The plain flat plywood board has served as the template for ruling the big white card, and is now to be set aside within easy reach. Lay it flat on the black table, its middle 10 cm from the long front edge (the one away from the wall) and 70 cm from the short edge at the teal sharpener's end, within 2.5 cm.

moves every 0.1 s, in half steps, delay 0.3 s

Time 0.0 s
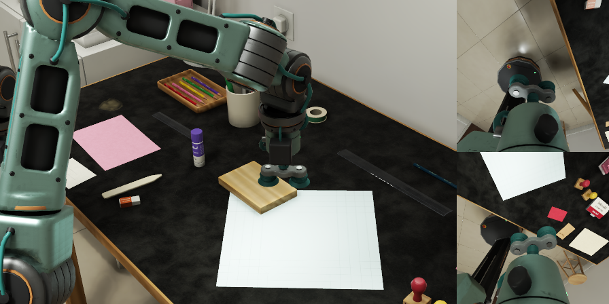C533 R513670493500600500599500486040e445584471 L392691535499600500599501486040e330603512

hold
R497504510500502500500
R496512527500508500500
R493526551500514500500
R491536575500518500500
R488544590500520500500
R487546594500522500500
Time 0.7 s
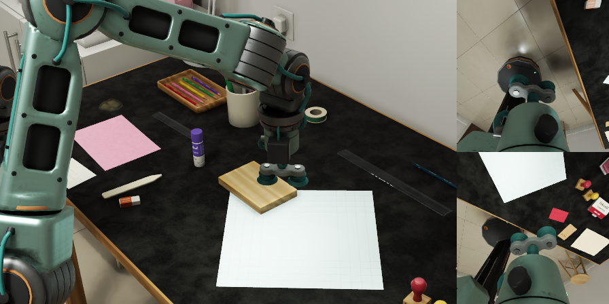C533 R513672497500600501598500482040e446584472 L392691534499600500599501486040e330603512

R488546597500522500500
R487546598501522498500
R487548598501522498500
R487548598503522500500
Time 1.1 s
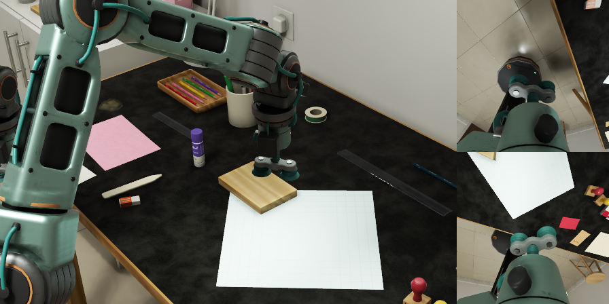C533 R510681515500600500595500468040e450590479 L392691535499600500599501486040e330603512

R488548600503522500500
R488548600501522498500
R487548598500522500500
R487548598502522501500
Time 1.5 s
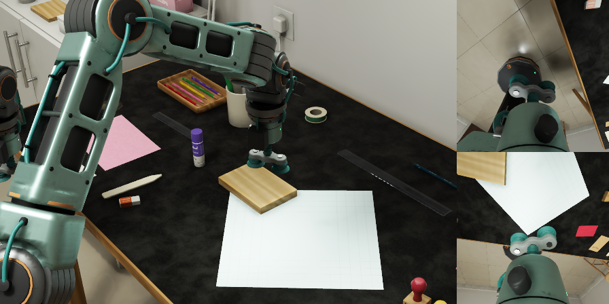C533 R507691536500600500588500453040e456598488 L392691535499600500599501486040e330603512

R488548597503522500500
R488550597501522498500
R487556594501522498500
R489566588503522500500
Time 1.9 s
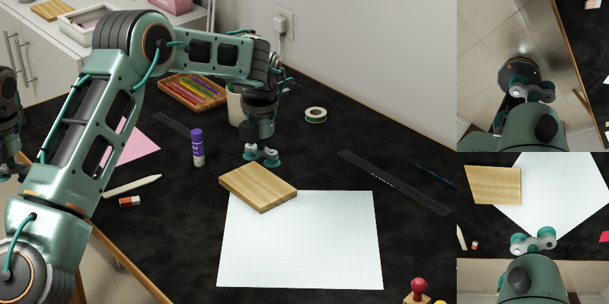C533 R505701557500600499580500440040e461612497 L392691535499600500599501486040e330603512

R492576573503524500500
R492584556501522498500
R495580535501518498500
R499566519503512500500
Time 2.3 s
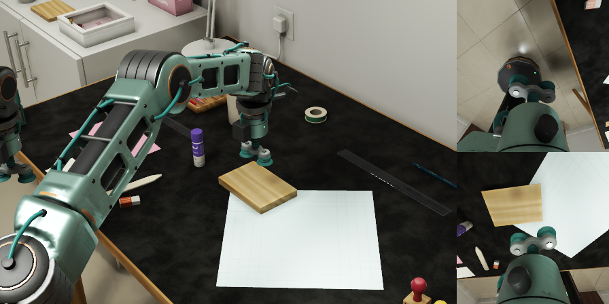C533 R502713576500600499569500427040e466632507 L392691535500600500599501486040e330603512

R500544507
R499526502
R500512500
hold
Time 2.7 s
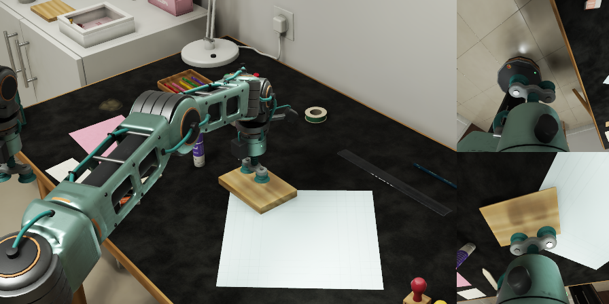C533 R502729582500600500560500420040e467653511 L392691535499600500599501486040e330603512

hold
R500502500
R500512500
R500524500500500500460
R500530500
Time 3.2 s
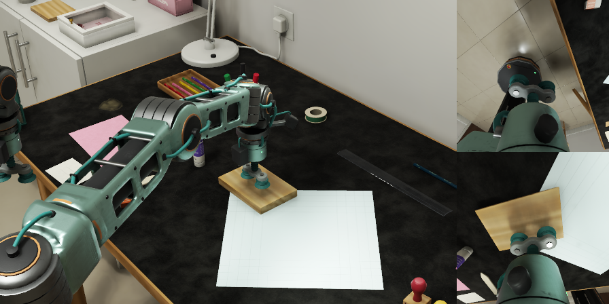C533 R502731582500600500560500420040e467655511 L392691535499600500599501486040e330603512

R500528500
R500522500
R500514500
hold
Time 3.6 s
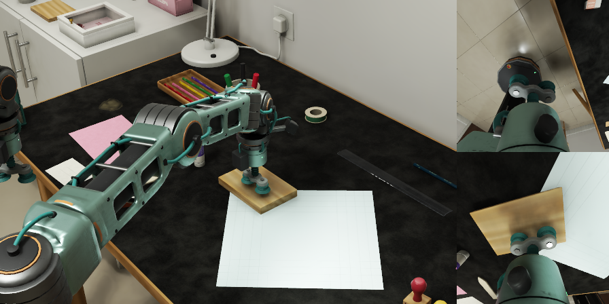C533 R502735583500600500560500420040e468659511 L392691535499600500599501486040e330603512

R500508500
R500496500
R500482500
R500464500
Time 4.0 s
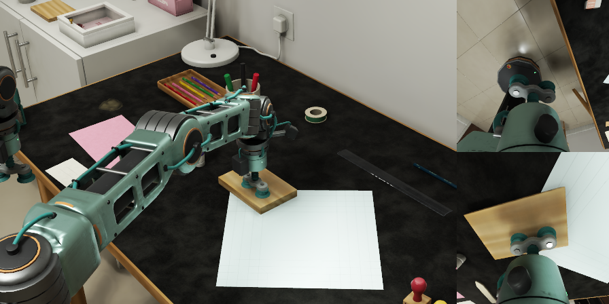C533 R502737582500600501560501420000e468662511 L392691534500600500599500486040e330603512

R500450500
R501456498
R500470500
R500486500
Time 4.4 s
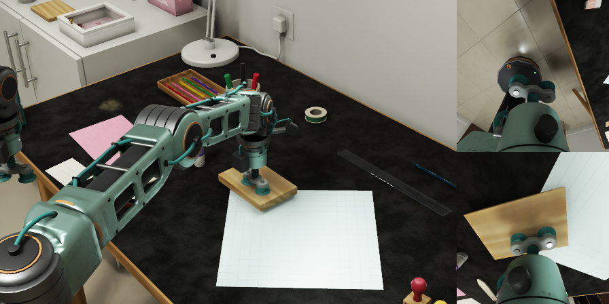C533 R502734583500600500560500420000e468658511 L392691535499600500599501486040e330603512

hold
hold
R485498490
R466500476
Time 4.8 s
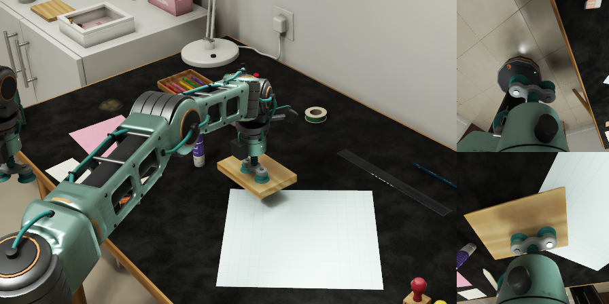C533 R502728582500600500560500420000e467653511 L392691535499600500599501486040e330603512

R440496460
R425496447
R415496437e441408493
R411498435
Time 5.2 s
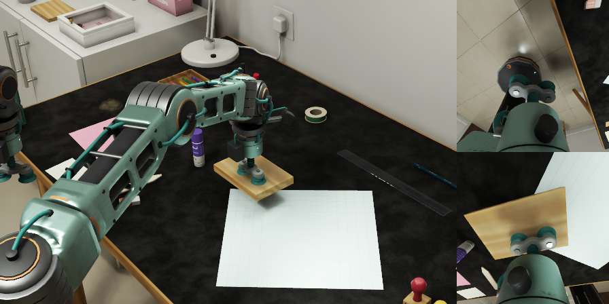C533 R498728580500600500560500420000e465646511 L392691535499600500599501486040e330603512

R410498436
R409498438
R408498437
R410500436
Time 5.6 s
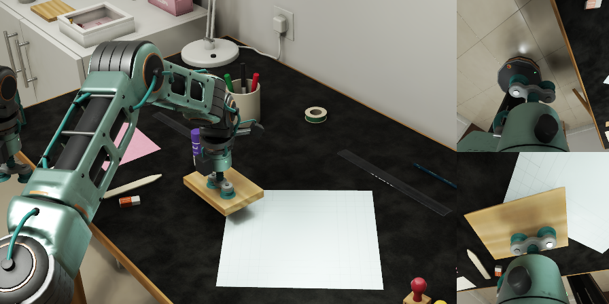C533 R481728568500600501560501420000e454627510 L392691535499600500599501486040e330603512

R418514442
R433530453
R460542474
R484544488
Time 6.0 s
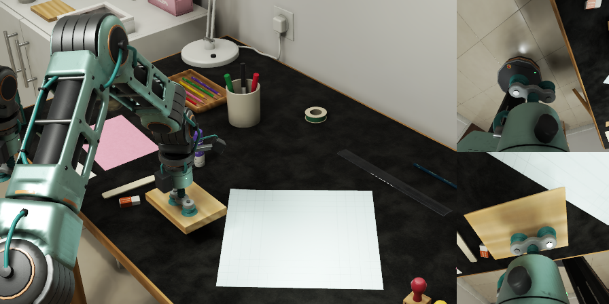C533 R462728555500600501560500420000e442615506 L392691535499600500599501486040e330603512

R497534498
R500520500
R500508500
hold
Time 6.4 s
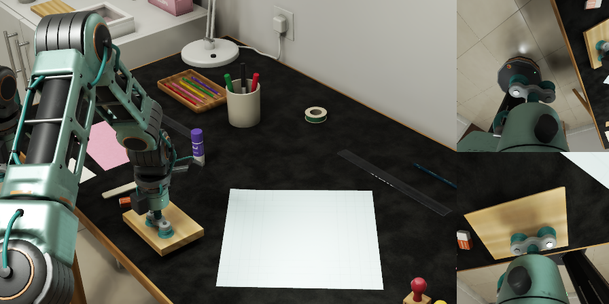C533 R453735548500600500560500420000e438616508 L392691535499600500599501486040e330603512

hold
hold
R500504500498500499530
hold
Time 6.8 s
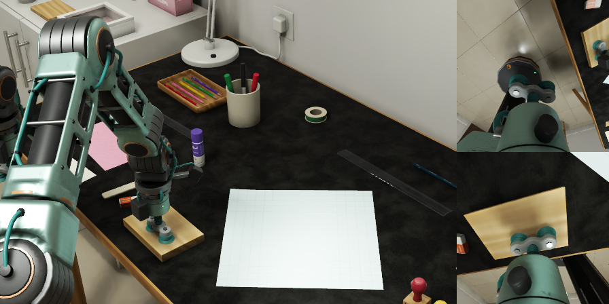C533 R453738548500600501560500420000e438618509 L392691534500600500599501486040e330603512

hold
hold
R500502500500500500500
hold
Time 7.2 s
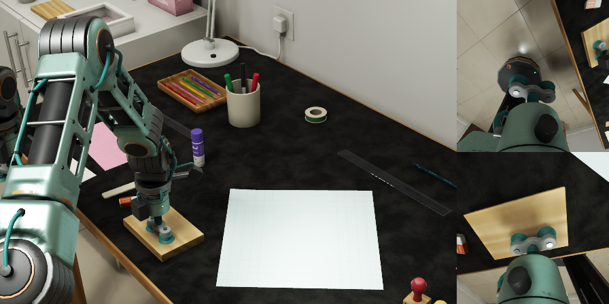C533 R453738548500600500560500420040e438618509 L392691534499600500599501486040e330603512

R498490499
R500472500
R500444500
R500414500
R498402499
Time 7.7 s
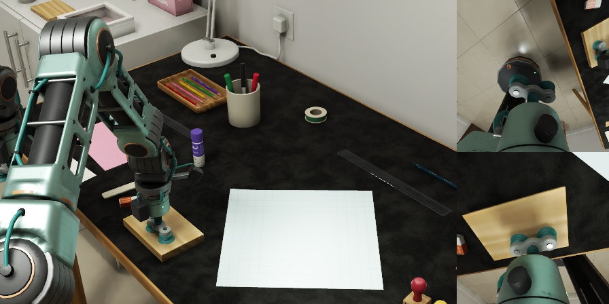C533 R453737548500600500560500420040e438617508 L392691535499600500599501486040e330603512

R500406500
R500434500
R500468500
hold
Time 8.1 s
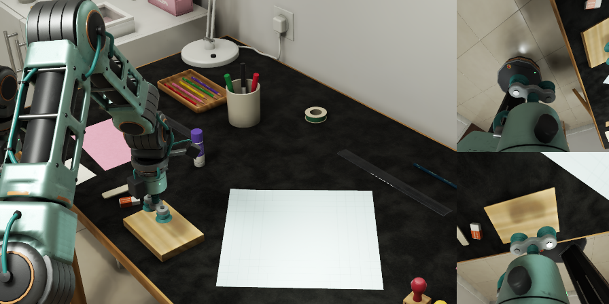C533 R453722548500600501560500420040e436607502 L392691535499600500599501486040e330603512

hold
hold
hold
hold
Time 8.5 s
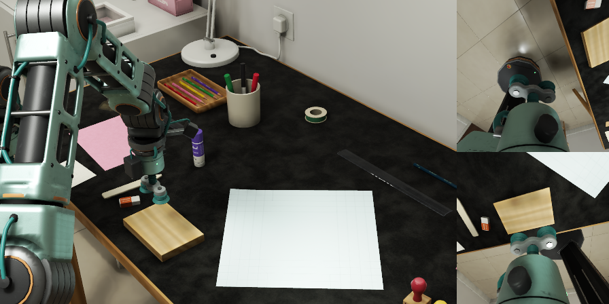C533 R453713548500600500560500420040e436602497 L392691535499600500599501486040e330603512

hold
hold
hold
hold
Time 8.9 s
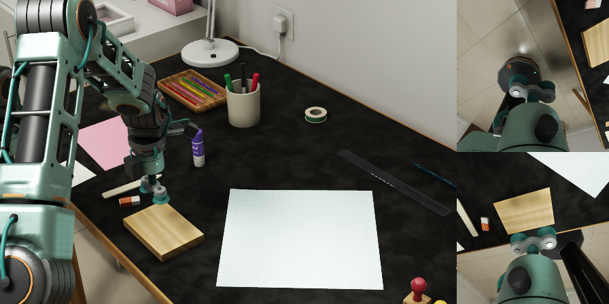C533 R453713548500600500560500420040e436602497 L392691535499600500599501486040e330603512

hold
hold
hold
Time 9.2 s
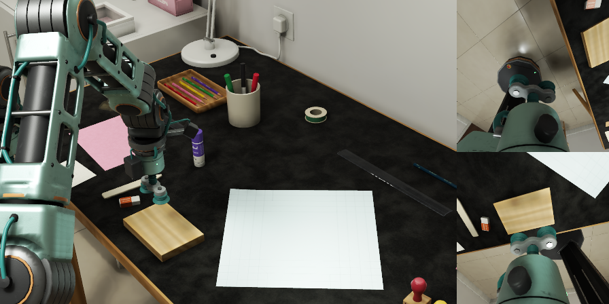C533 R453713548500600500560500420040e436602497 L392691535499600500599501486040e330603512

hold
hold
hold
hold
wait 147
done
